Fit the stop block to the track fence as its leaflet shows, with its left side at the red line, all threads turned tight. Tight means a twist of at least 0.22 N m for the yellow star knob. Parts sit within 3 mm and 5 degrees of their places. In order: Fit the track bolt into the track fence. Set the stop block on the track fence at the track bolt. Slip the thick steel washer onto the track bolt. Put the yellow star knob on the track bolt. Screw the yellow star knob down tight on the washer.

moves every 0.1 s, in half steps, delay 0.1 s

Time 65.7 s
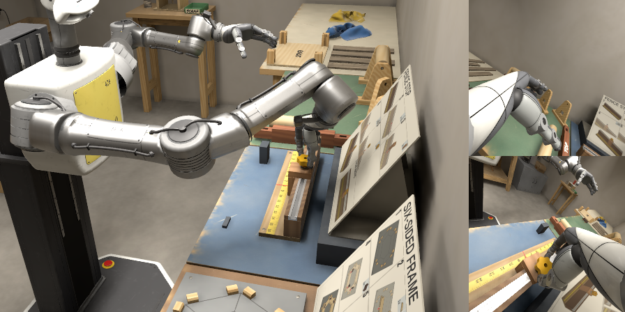C530 R543660519500600500475500597023t514522634i517575635m507548568r489546561e473622466 L519625646553538424416522451104t509510633i525388635m506387635r489387631e393630710

R498500499499542498500t500512498
R497500497499570498500t500512498e467506424
R497500497502594499500t500512498
R499498498502606499500t500511498
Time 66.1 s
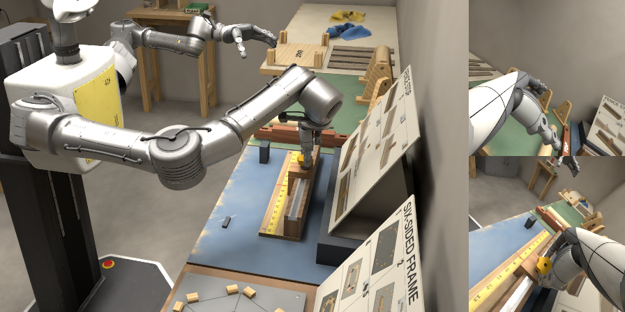C530 R543660519499600499514502599023t514523634i517575635m507548568r489546561e469623456 L519625646553538424415522451104t509510633i525388635m506387635r489387631e393630710

R499498498501608498500t500511498
R498498501501608498500t500511498e471474460
R496498501501606498500t500511498
R498498501501606498500t500512498
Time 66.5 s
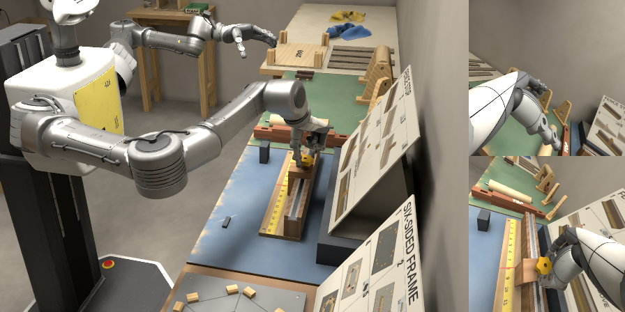C530 R543660519499600499581502559023t514522634i517575635m507548568r489546561e461619443 L519625646553538424415522451104t509510633i525388635m506387635r489387631e393630710

R500498500501608498500t500512498
R498498499499608498500t500512498
R498498499498608499500t500512498
R500496500498608499500t500512498e545490585
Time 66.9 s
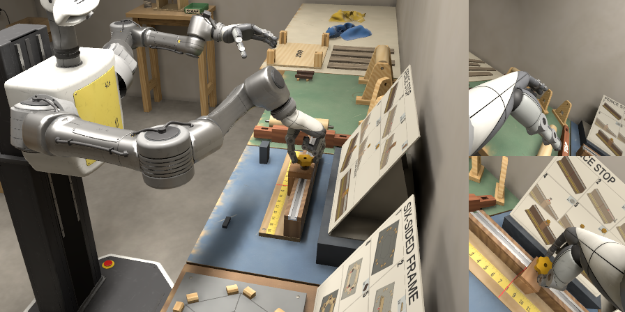C530 R543660519499600501599501484023t514522634i517575635m507548568r489546561e464617448 L519625646553538424416522451104t509510633i525388635m506387635r489387631e393630710

R498496499498608499500t500512498e543482594
R496498499498606499500t500512498e534446599
R496498499496606501500t501512498e525416609
R498498499496608501500t501512498e519412625
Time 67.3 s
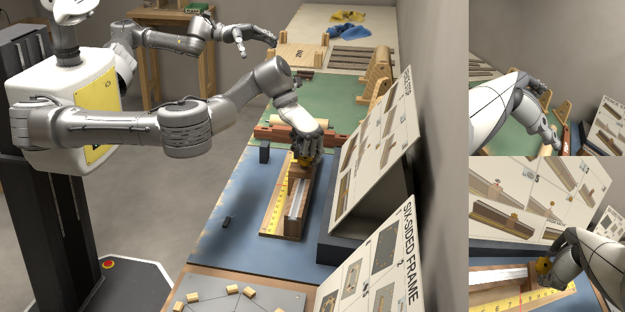C530 R543660519500600501558501418023t514522634i517575635m507548568r489546561e472611466 L519625646553538424416522451104t509510633i525388635m506387635r489387631e393630710

R497496497496604501500t501512498e511428629
R497496497498580501500t501512498e504450609
R498496499498554501500t501512498e499472581
R498496499499528498500t501512498
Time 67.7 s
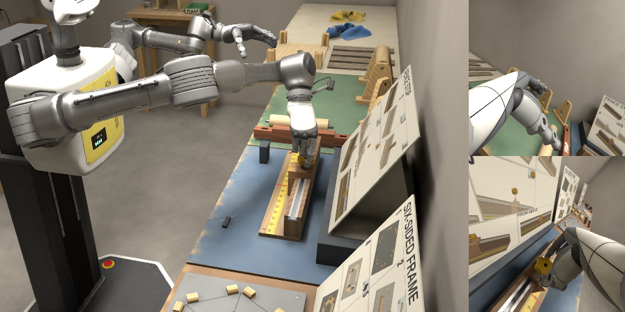C530 R543660519500600501495500400023t514522634i517575635m507548568r489546561e474596489 L519625646553538424416522451104t509510633i525388635m506387635r489387631e393630710

Rt501512498
Rt501512498
R496496499498500501500t501512498
Rt501512498
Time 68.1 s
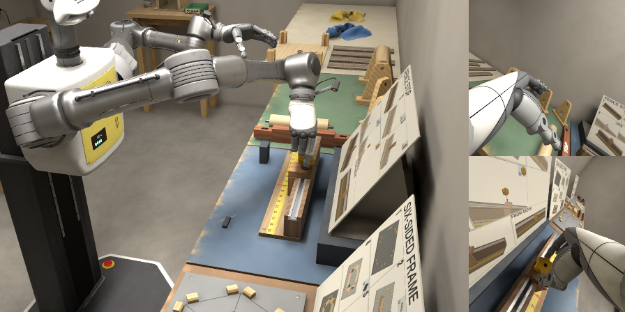C530 R543660519500600500487500401023t514522634i517575635m507548568r489546561e474594494 L519625646553538424416522451104t509510633i525388635m506387635r489387631e393630710

Rt501512498
R497498497t500509498i500491498
R497498497500498500500t500503500i500497500e498494509
R498498499500494500500t500499500i500501500e496488509
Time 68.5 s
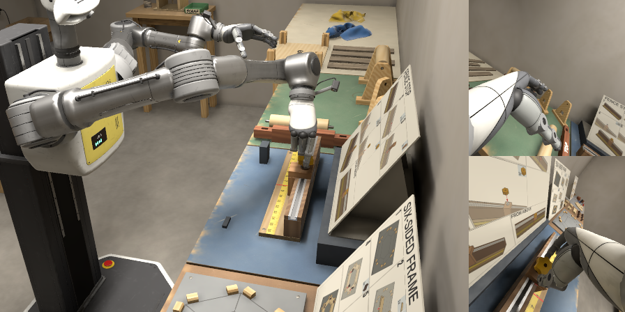C530 R543660519500600500487500401023t514522634i516575635m507548568r489546561e474594494 L519625646553538424416522451104t509510633i525388635m506387635r489387631e393630710

R498496501500482500500e492480502
R498498499502466499500i501501500
R498498499502434499500t500499500e485468450
R499496498500408500500t499497500i500503500e479474419
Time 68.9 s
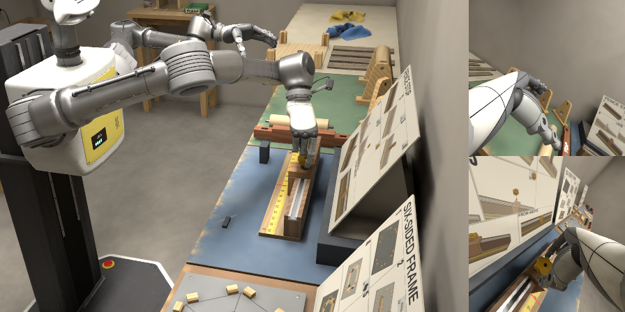C530 R543660519500600500508500400026t514521634i517577636m507548568r489546561e473590493 L519625646553538424415522451104t509510633i525388635m506387635r489387631e393630710

R498496499500396500500i500504500m500500501r500500501
R496500501502392499500t500499500m500499506r500498505
R496498501502390499500t500501500i499502500m500498508r500499506
R496498501502390499500m500499508r500499506e465510400
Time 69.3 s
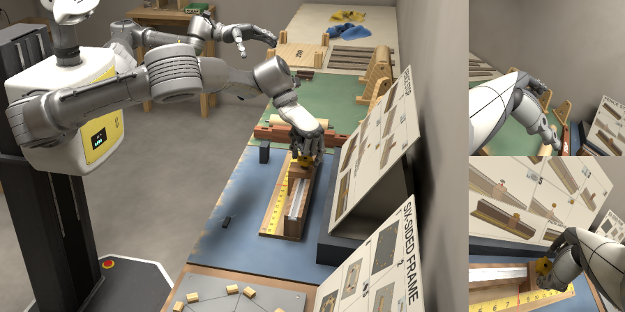C530 R543660519499600499576500435029t513518634i517581636m507547572r489545564e468585473 L519625646553538424415522451104t509510633i525388635m506387635r489387631e393630710

R498498499504392499500m500500506r500499506
R498498499504392499500e466520418
R498498499504396499500
R496498499502400499500m500500501
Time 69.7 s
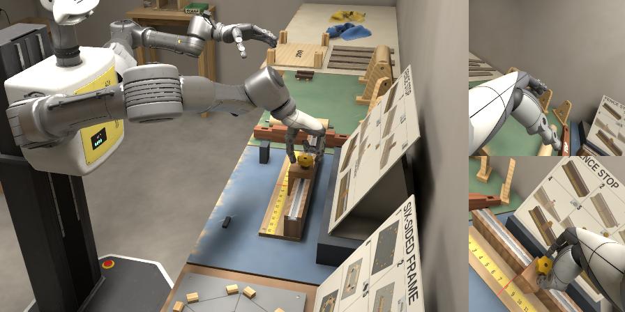C530 R543660519499600499600501509029t513519634i516582636m507547579r489544571e460588454 L519625646553538424415522451104t509510633i525388635m506387635r489387631e393630710

R498498499502406499500
R499496498502412499500
R499496498502414501500e519586485
R498498499502410501500e534628495
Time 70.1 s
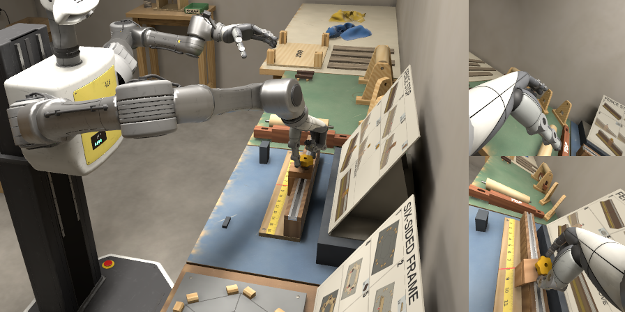C530 R543660519500600498571501571029t513519634i516582636m507547580r489544571e458592447 L519625646553538424416522451104t509510633i525388635m506387635r489387631e393630710

R497502495502404501500
R497500495503398503500
R494498502501398504500
R493498504501422502500
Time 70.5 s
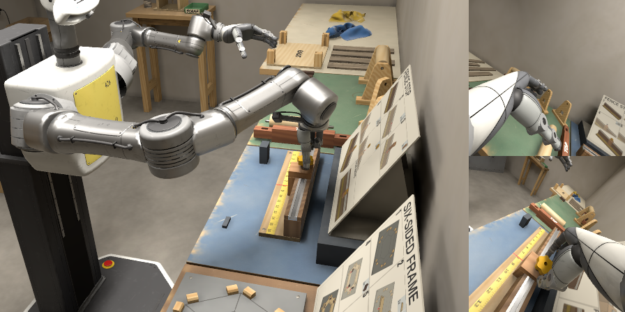C530 R543660519501600500506500600029t513519634i516582636m507547580r489544571e466613452 L519625646553538425416522451104t509510633i525388635m506387635r489387631e393630710

R494498500501454502500
R495498495499478502500
hold
hold
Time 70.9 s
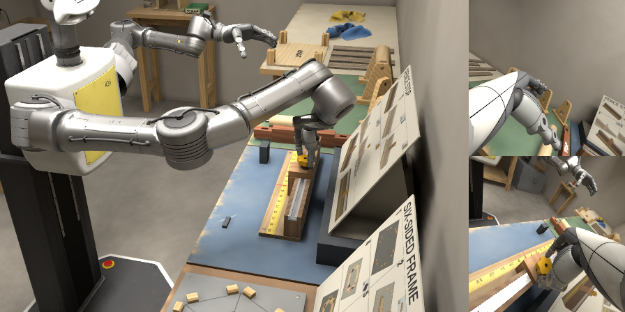C530 R543660519500600500474500597029t513519634i516582636m507547580r489544571e472616464 L519625646553538424416522451104t509510633i525388635m506387635r489387631e393630710

hold
R498500501500502500500t500502500i500497500
R498500501500504500500t501505500i500494500
R498500499500508500500i500494500
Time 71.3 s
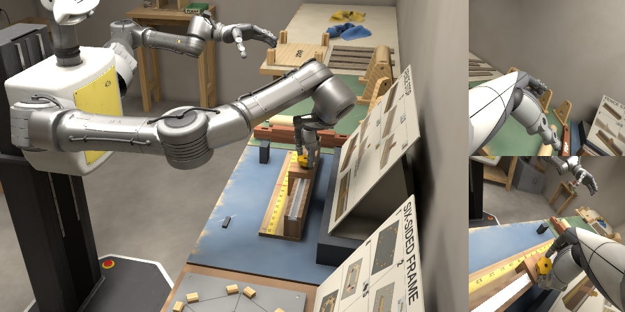C530 R543660519500600500475500597027t514520634i516580636m507547580r489544571e472616465 L519625646553538424416522451104t509510633i525388635m506387635r489387631e393630710

R497498497500512500500t501504500i500493500
R498498499500522500500t500501500i500497499e491492480
R496498499499536498500t500505499i501493498m500500499r500500499
R498498499499564498500t501510498i502490498m500500497r500500497
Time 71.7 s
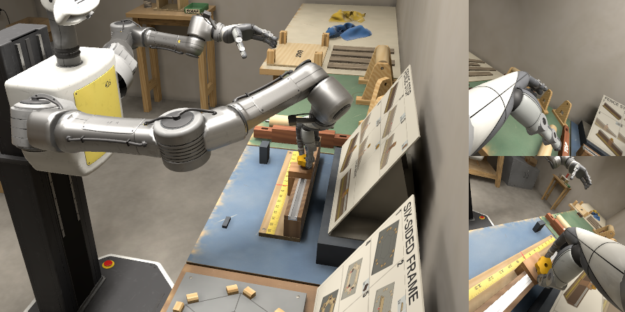C530 R543660519499600499489500599023t514522634i516576636m507547580r489544571e471615461 L519625646553538424415522451104t509510633i525388635m506387635r489387631e393630710

R499498498499590498500t501513498i501489498m500500496
R498496499501598498500t501512498r500500497e454452434
R498496499503596497500t501512498i501488498m500500497r500500497
R498498499501592498500t501512498m500500497r500500497
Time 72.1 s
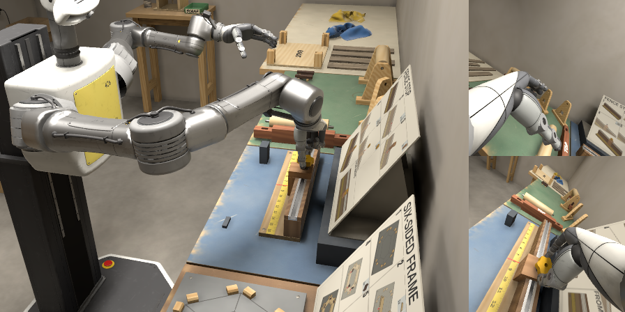C530 R543660519499600499550501586021t514524634i516576636m507547576r489544567e462609447 L519625646553538424416522451104t509510633i525388635m506387635r489387631e393630710

R498498499501588498500t501512497i501488497m500500497r500500497
R498498499501590498500t501512498m500500497r500501497e498492501
R498498499499598498500t501512498m500500497r500501497
R499496498499604498500t501512498m500500497
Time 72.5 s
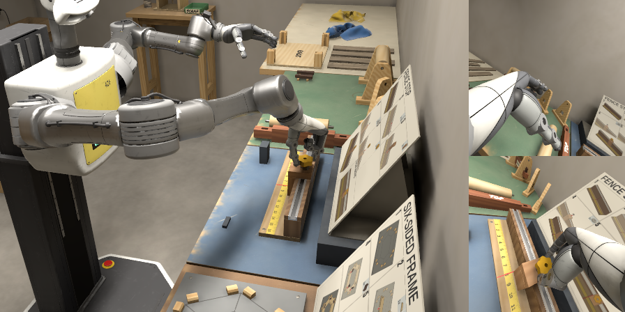C530 R543661519499600500594501535021t514524634i516575635m507547572r489544563e458600444 L519625646553538424416522451104t509510633i525388635m506387635r489387631e393630710

R500496500499606498500t501512498m500501497r500501498
R498496501499608498500t501512498
R498496499498608499500t501512498m500501498r500501499e543484592
R498496499496608501500t501512498m500501499r500501499e540476605
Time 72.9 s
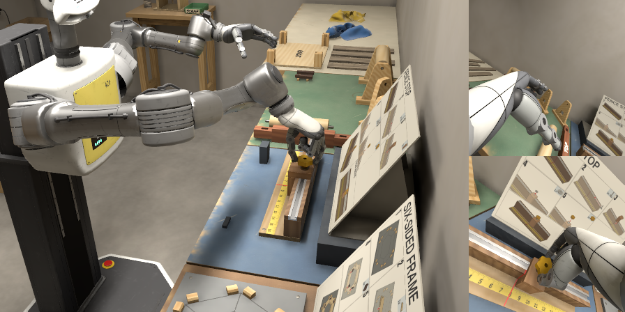C530 R543661519500600502591501458022t514523634i516575635m507548568r489545561e465600454 L519625646553538424416522451104t509510633i525388635m506387635r489387631e393630710

R498496499496606501500t501512498e537484610
R498496499496606501500t501512498e533496611
R496498499496606501500t501512498e524482624
R496498499498598501500t501512498e511464627
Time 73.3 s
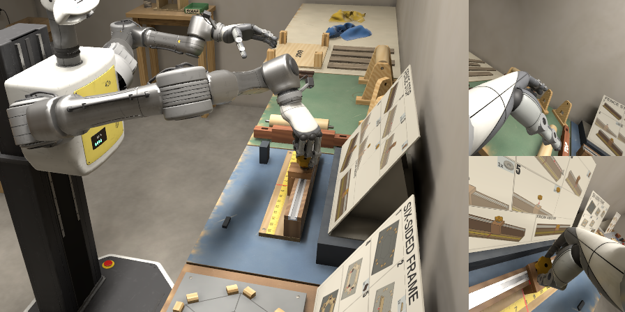C530 R543661518499600501534501406022t514523634i516575635m507549568r489546560e472596475 L519625646553538425416522451104t509510633i525388635m506387635r489387631e393630710

R496496499498574501500t501512498e503472607
R496496499498544501500t501512498e501486574
R496496499498520501500t501512498
Rt501512498
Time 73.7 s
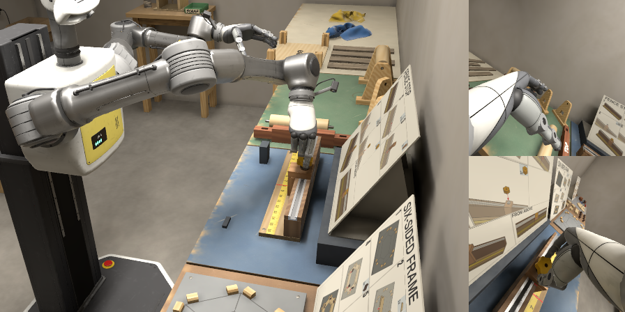C530 R543661518500600501488500401022t514523634i516575635m507549568r489546560e473590496 L519625646553538424416522451104t509510633i525388635m506387635r489387631e393630710

Rt501512498
Rt501512498i502489498
Rt500507499i501493499
R498496499500498500500t500501500i500499500
R498498499500490500500t500499500i499500500
R498498499499478498500i500501500
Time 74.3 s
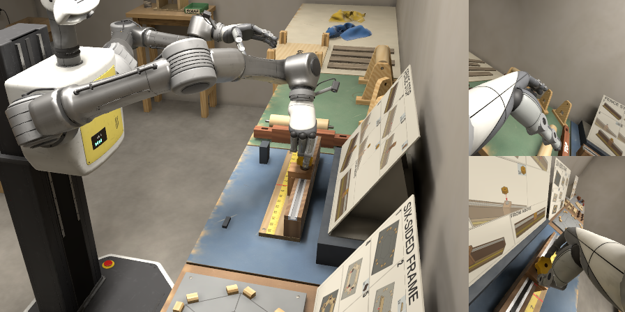C530 R543660518499600500488500401023t514523634i516576636m507549568r489546560e473590497 L519625646553538424416522451104t509510633i525388635m506387635r489387631e393630710

R498498499499456498500t500499500
R498496499500426500500t500499500i500501500
R498496499502402499500t499496500i500504500e474464418
R498496499502392499500t499496500
